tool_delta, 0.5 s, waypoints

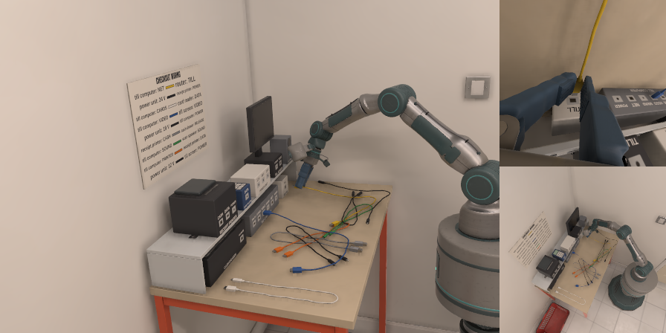R 156 721 1891, -43 89 -14, -35 -31 -89, 12. Base. Camera 1594, -2 31 95, 100 8 0

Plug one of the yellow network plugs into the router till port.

R477503512499499498488 B500500500
